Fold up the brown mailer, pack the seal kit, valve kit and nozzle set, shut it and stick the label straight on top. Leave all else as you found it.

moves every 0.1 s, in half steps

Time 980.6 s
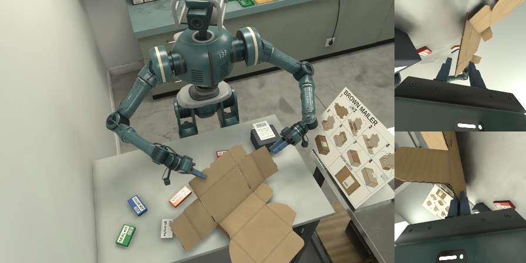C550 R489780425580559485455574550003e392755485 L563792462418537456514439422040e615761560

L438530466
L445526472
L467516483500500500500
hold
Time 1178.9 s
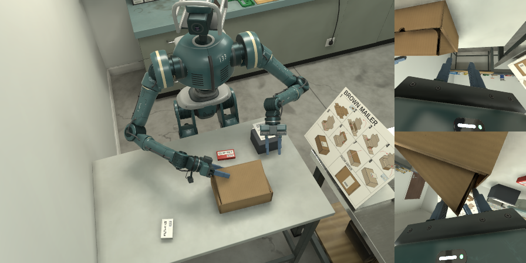C550 R512793437590542492482554583060e406778489 L563782451497565424598489486039e609772548

R495516516518500504500
R496512515525500505510
R496516518530500507500
R496526518535500511500
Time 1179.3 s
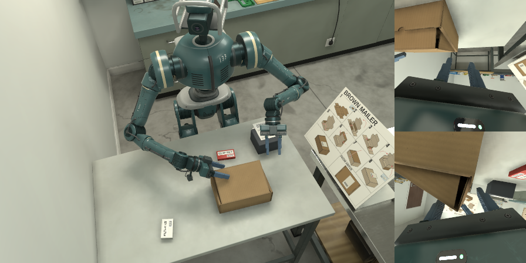C550 R511795440589546500481538591075e406778489 L563782451497565424598489486039e609772548

R498530514530504519500
R499528512522506525500
R500524504514506529500
R498520501513504525500
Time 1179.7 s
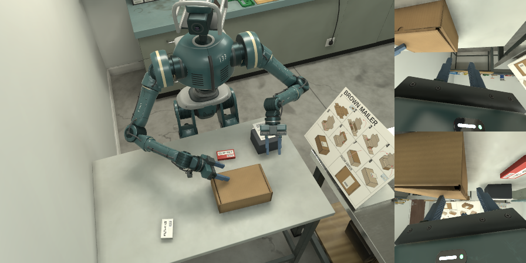C550 R511801442580560504480520596074e407775485 L563782451497565424598489486039e609772548

R500520500507502514500
R501520502
R501514502
hold
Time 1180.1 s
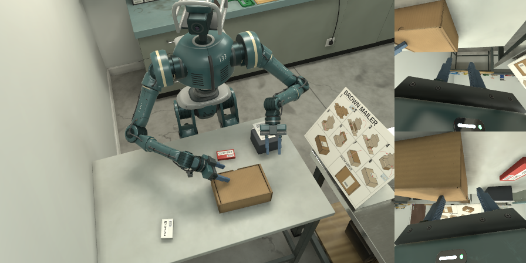C550 R511802442578563504480519596075e409775484 L563782451497565424598489486039e609772548

hold
R497480499507506505496 L503500514499498512491
R499446494511514508500 L508498529500496522500
R505420479511518508496 L510498542500494531500
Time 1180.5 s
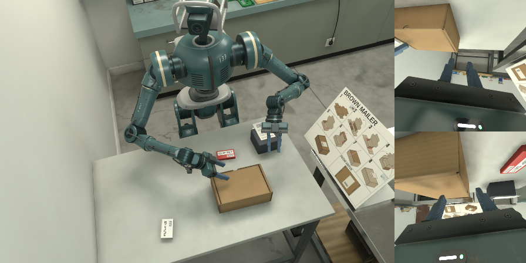C550 R511795441576565502486514598067e408773482 L564782455491565424599500489030e611771552

R508424462509520509500 L510498546500492536500
R515440436509522509496 L513498547501492538500
R521460413511522508500 L513498547501492538500
R524472401511522508496 L513498547498492537500
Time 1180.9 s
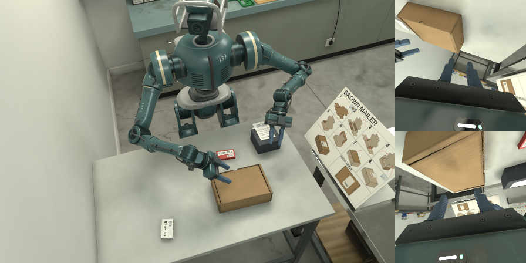C550 R514784429572569496499507600063e416766474 L567782465480562424597524494030e616765568

R524476396509520509500 L513498547498494537500e524432578
R520480407506518508496 L512496546499494534500
R518484419506516508500 L510496542501494533500
R511490447504512504496 L507498541501494533500e499454561
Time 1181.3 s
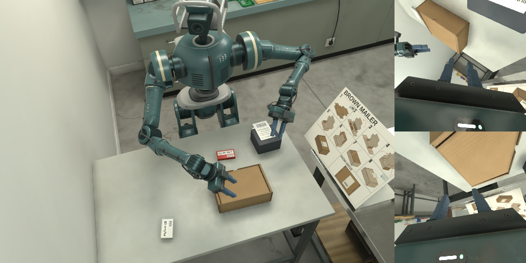C550 R518780408567574491513500599051e430758465 L569781475467554423586551499030e620751584

R506494477501506502500 L510498542500494531500e481486570
R500502496498502501496 L511498544500494531500e471500571
L514498546499492534500e464502574
R500502500500500500496 L517498547500492536500e447526576
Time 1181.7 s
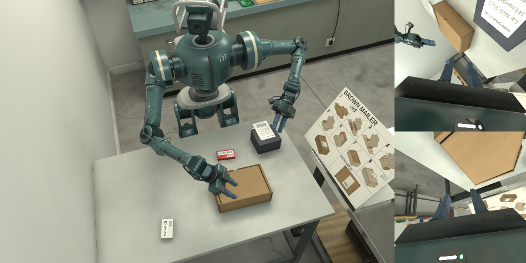C550 R519779406566574490515500599047e432756464 L571780483460546421573568503030e615749599

L517498547501492538500e431546575
R500498500500500500496 L514496549501492538500
L514496549501492538500
R498500501500500500496 L513494547501494538500
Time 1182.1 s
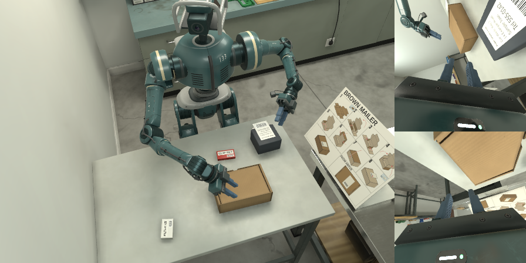C550 R519779406566575490515500599039e432756464 L575779494454535418552585507030e599758614

L514494546499494538500
R500500500500500500496 L515494548499492538500e414542534
L515496548500492536500e415538527
R500500500500500500496 L514494545500494536500e428526521
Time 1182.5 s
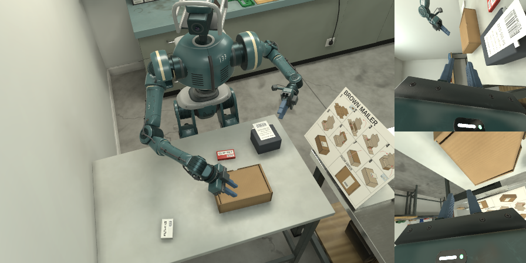C550 R519779406566575490515500599027e432756464 L579777505451520415523597510030e582766622

L514496540501494533500e437522512
R500502500500500500496 L512496532499494525500e450520507
L505498515499498512500e474512502
R500500500500500500496
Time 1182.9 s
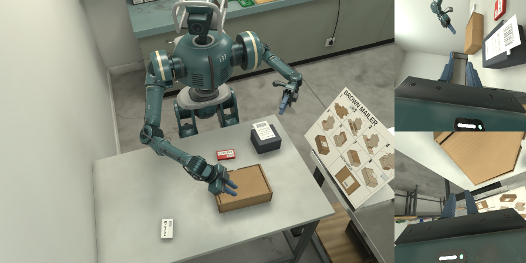C550 R518779406566574490515500599019e432756464 L581777511451513414508599510030e571769624

hold
R500500500500500500496
hold
R500500500500500500496
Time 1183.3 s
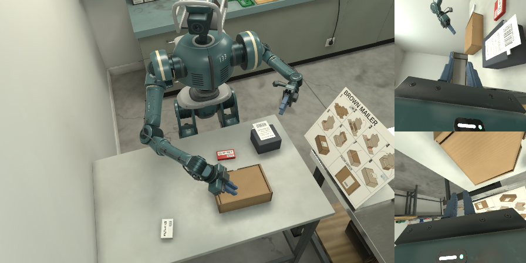C550 R519779406566574490515500599011e432756464 L581777510450513414508599510030e571770623

hold
R500500500500500500497
B492497499
R500500500500500500497 B478492498
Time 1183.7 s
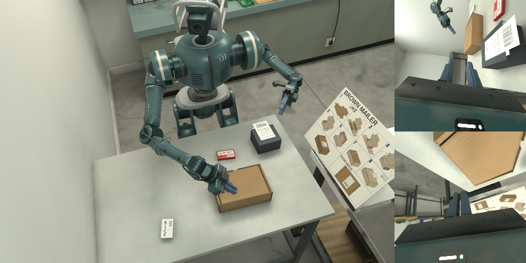C550 R517780407566575491515499599001e432756465 L580777511450513414508599510030e571769624

B464487497
B457484496
B459485496
L500500500 B470489497
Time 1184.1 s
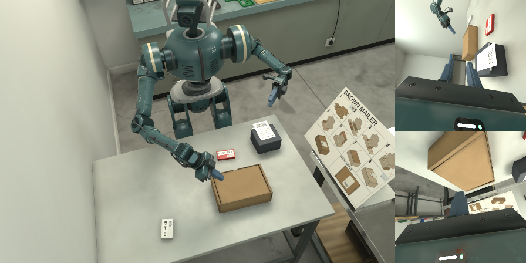C550 R505779423566574489516500599000e421756480 L568776526449513415509599510030e562769638

L502502499501500502500 B486495498
hold
R504504496
hold
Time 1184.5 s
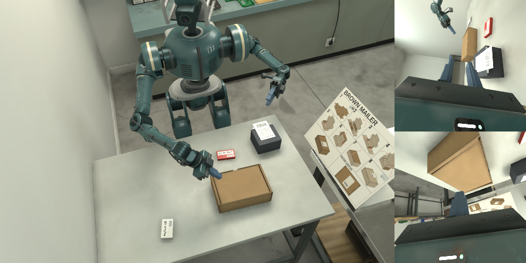C550 R504780424566575489516500599000e418756484 L567777527449513415508599510030e560769641

hold
hold
hold
L501534502
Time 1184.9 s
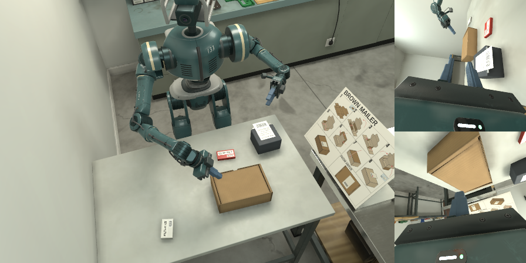C550 R504779424566575489516500599000e419756483 L567777527449513415508599510030e560769640

L504568503503498501500
L505588502
L504592503
L502582504503500501500
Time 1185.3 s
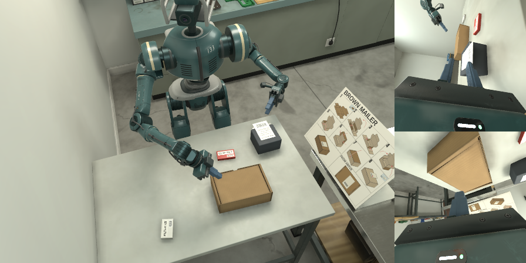C550 R504779424566575489516500599000e418756483 L568793528450513415507599511030e556775637

L502562504
L503534501502498499500
hold
hold
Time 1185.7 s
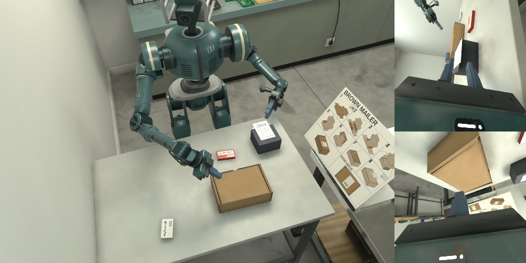C550 R504779424566575489516500599000e418756483 L568802528450514414507599512030e554777636

hold
hold
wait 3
L483502484e505502497
L467506470
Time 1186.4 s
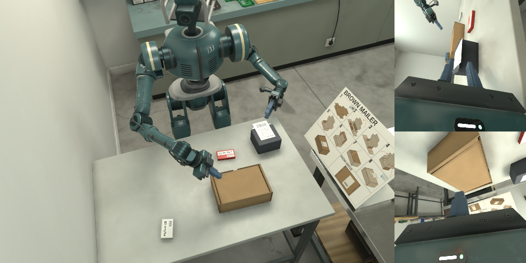C550 R504779424566575489516500599000e418756483 L567802527450514414507599512030e554777636

L464506460
L470506459
L476506465
L483504475
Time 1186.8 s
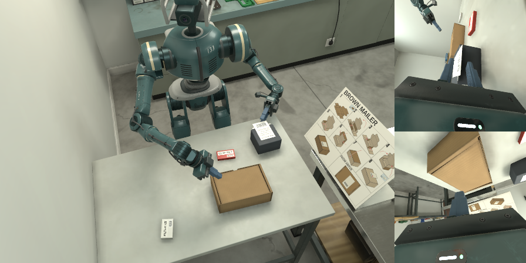C550 R504779424566575489516500599000e418756483 L561803520450514414507599512030e555781632

L493502486
L497502495
hold
hold
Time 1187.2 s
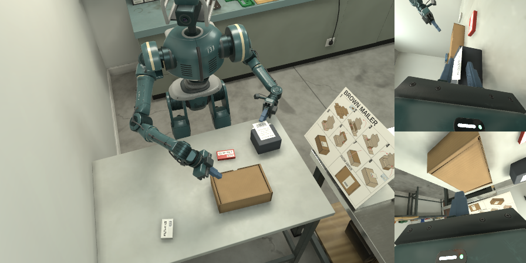C550 R504779424566575489516500599000e418756483 L559804517450514414507599512030e555782631

L501500502500500500497
hold
L500500500500500500497
hold
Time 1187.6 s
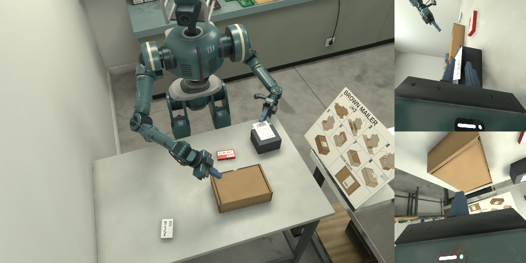C550 R504779424566575489516500599000e418756483 L559804517450514414507599512024e555782631

L500500500500500500497
hold
L500500500500500500497
hold
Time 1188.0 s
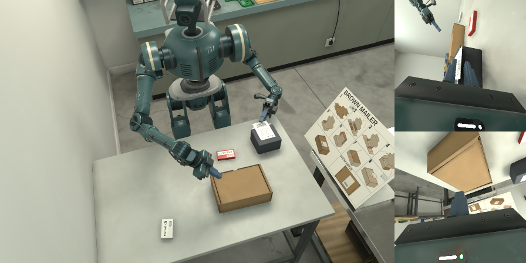C550 R504779424566575489516500599000e418756483 L559804517450514414507599512018e555782631

L500500500500500500497
hold
L500500500500500500497
hold
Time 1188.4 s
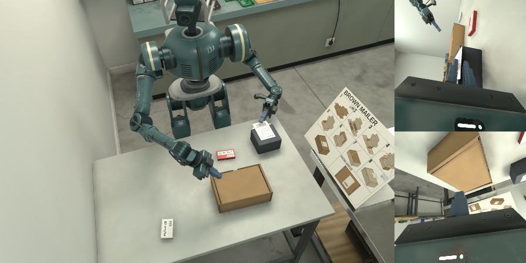C550 R504779424566575489516500599000e418756483 L559804517450514414507599512012e555782631

L500500500500500500497
hold
L500500500500500500497
hold
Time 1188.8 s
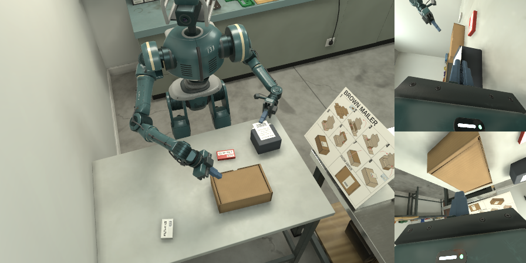C550 R504779424566575489516500599000e418756483 L559804517450514414507599512002e555782631

L500500500500500500497
hold
hold
hold
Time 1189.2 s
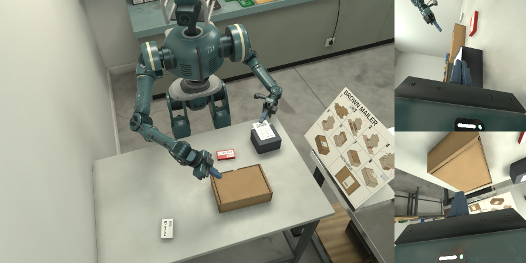C550 R504779424566574489516500599000e418756483 L559803517450513414506599511001e555782631

L498470505
L497436508503502496500
L496412502
L494412483
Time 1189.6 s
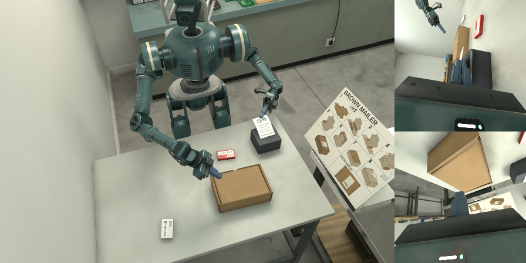C550 R504779424566574489516500599000e418756483 L559792518450514415507599512000e558778634

L484434454500502500500
L474460430500502500500
L465484412502502499500
L456500404
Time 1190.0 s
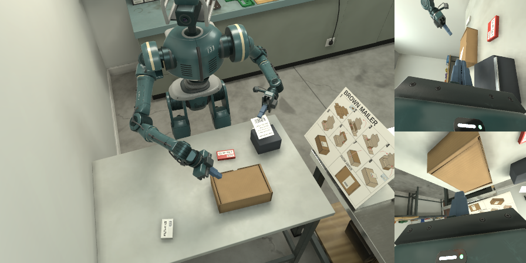C550 R504779424566575489516500599000e418756483 L553782505449515416508599513000e571779625

L453510398
L452510396500502500500
L454510396
L454512396502502499500
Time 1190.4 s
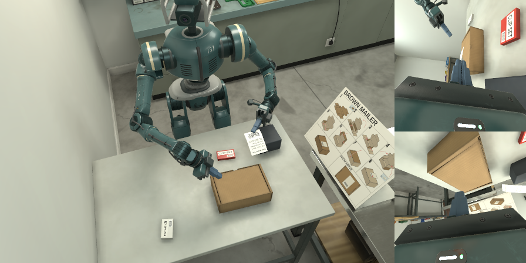C550 R504779424566575489516500599000e418756483 L543784483448515416508599513000e580786603

L453512398
L450510397502502499500
L451512399
L455512402502502499500
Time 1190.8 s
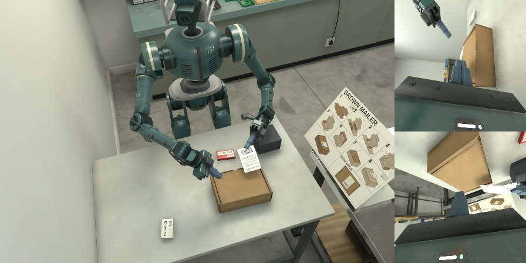C550 R504779424566575489516500599000e418756483 L533786462447516417509599514000e574793580

L459510415502502499500
L467508434
L481506463
L493502486
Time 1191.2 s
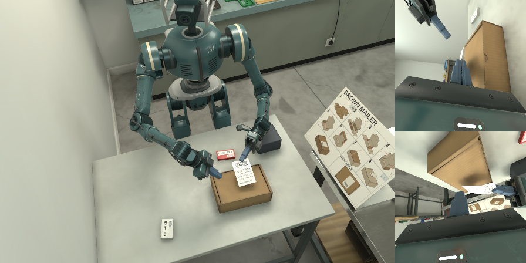C550 R504779424566575489516500599000e418756483 L527787448446517417509599514000e569794565

hold
hold
hold
hold
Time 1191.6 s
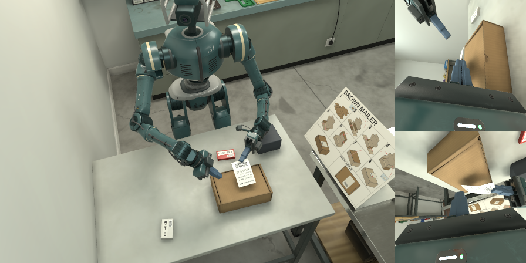C550 R504779424566575489516500599000e418756483 L527787447446517417509599514000e568794565

hold
L498502501
hold
hold
hold
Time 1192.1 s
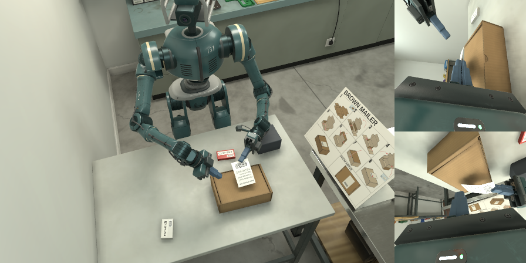C550 R504779424566575489516500599000e418756483 L526788447446517417509599514000e568794565

R529512495 L492512484
R560524490500498500500 L485526470
R584536484 L486538471
R588538483 L492544484
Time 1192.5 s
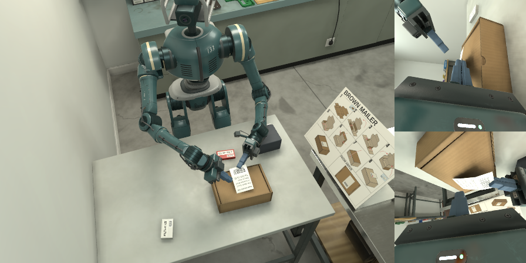C550 R515784422566574490515499599000e429755483 L524792443446517418509599514000e566794562

R587534485 L495542494
R574534487498498501500 L498532496
R545546491 L499518498
R514558497
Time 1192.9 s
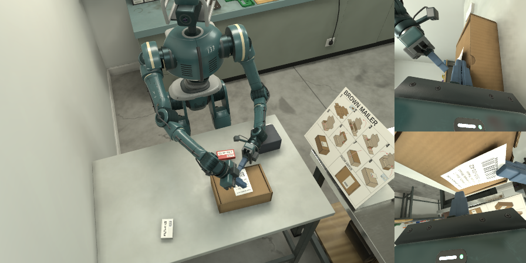C550 R530794419566575491514500599000e449751484 L523799442446517418509599514000e564795561

R499554498
R499540498
R500522500
R498514501
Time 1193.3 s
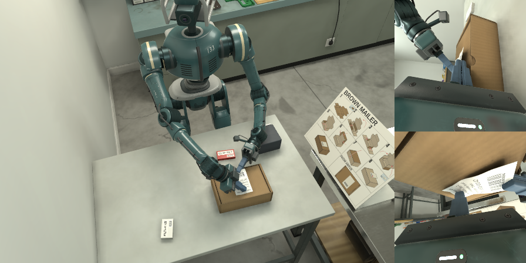C550 R530800419567574491514500599000e451752486 L523799442446517417509599514000e564795561

hold
hold
L500500500502500499513
hold
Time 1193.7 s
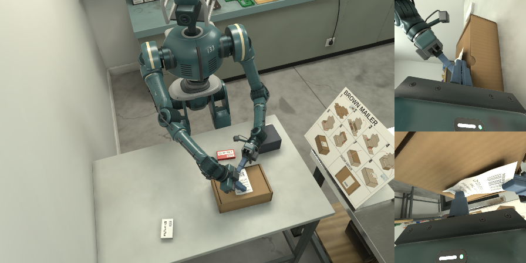C550 R530800419567574491514500599000e451752486 L523799442446517417509598515000e564795561

hold
hold
hold
hold
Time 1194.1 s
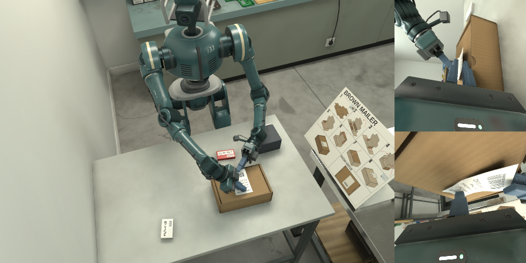C550 R530800419567574491514500599000e451752486 L523799442446517417509598515011e564795561

hold
hold
L512500514
L531492540
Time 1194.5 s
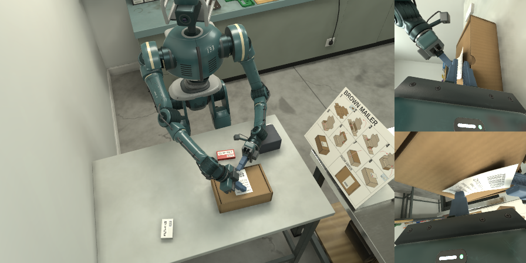C550 R530800419567574491514500599000e451752486 L525799444446518417510598515013e565795562

R497500508 L553478556
R496482520 L565466561
R492478533 L566462556
R490494543e441534503 L559464546
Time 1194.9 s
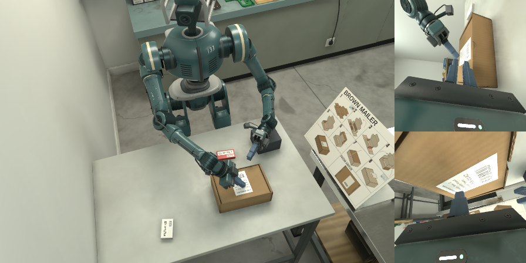C550 R529797423566575491514500599000e445756485 L537793455447518417510598515013e575792575

R491518540e456532506 L539474529
R496528522e479522508 L517488512
R498524510
hold
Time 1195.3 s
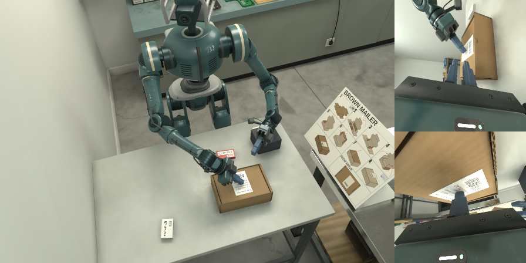C550 R528800428566574490514501599000e439761487 L542789459446518418510598515013e579790578

R498502510
R496482522
R492476533
R490492543 L500498500
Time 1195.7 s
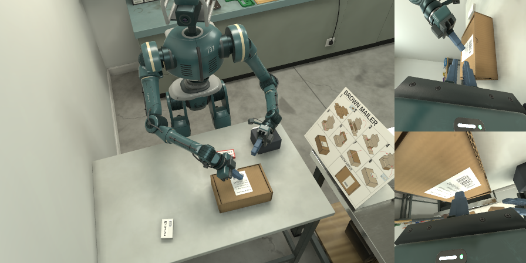C550 R527797434566575490514500599000e435762487 L542789459446518418509598515013e578791578

R490518538
R496530522
R499524507
R499514503
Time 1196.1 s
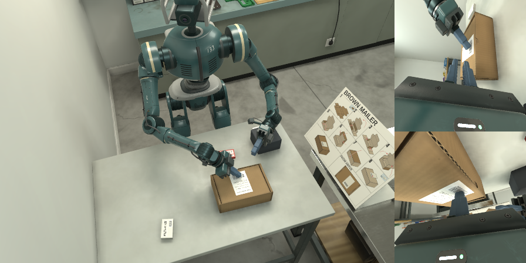C550 R526801438566574490514501599000e431766489 L542789459446518417509598515013e578790578

hold
hold
hold
R496484502 L507468501500502496540
R490452503503500501500 L517436503501502488540
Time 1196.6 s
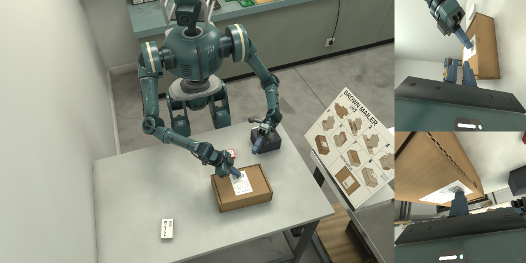C550 R525800438566575491514500599000e430766489 L542787459446518418511598515014e580790578

R477418498 L536416509503502483540
R461410502500500500540 L550412515504502482532
R449410501500500500540 L563410518504502482500
R441412503500500500540 L569414517504502482500
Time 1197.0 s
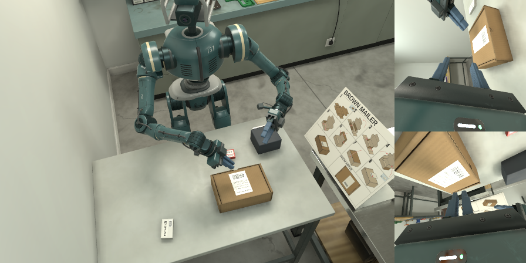C550 R516780438566574490515500599014e423761485 L554767462448529419525595518054e592780576

R437414503500500500540e449464488 L572414518504502482500
R437416503500500500540 L570414519504504482500e546442493
R438416502502500499539 L570416519503504483500
R438416502 L572416518503502483500
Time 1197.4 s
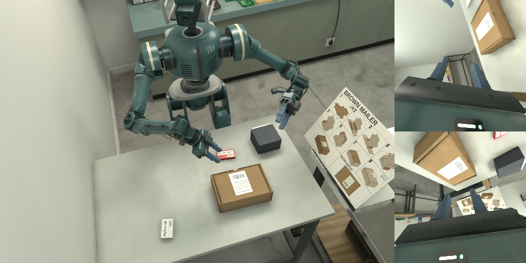C550 R503761439566574490515500599050e412754484 L570749466451537421538590520055e602767574

R438414502 L573416519504502482500
R437416503 L573416519504502482500
R438416502 L575424520504502482500
R438416502 L580434520504502482500
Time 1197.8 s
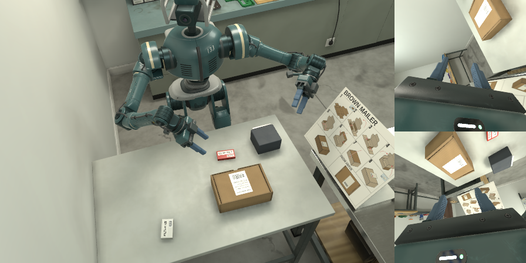C550 R489743440566574490515500599066e404746483 L586732470456546423550584522055e609754572

R438416502 L590452524505506479500
R437416503 L600472526508508476500
R437414503 L608486528508508476500
R438414502 L611494529508508476500
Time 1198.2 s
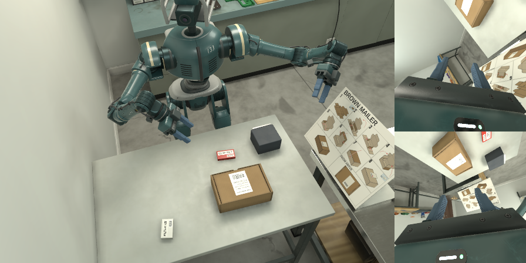C550 R475725441566574490515500599066e399737482 L608726476460557428565573523055e612744570

R438416502 L612496531508508476500
R436416501 L612496531510508475500
R437416503 L611496529510508475500
R438416502 L607496526508508476500
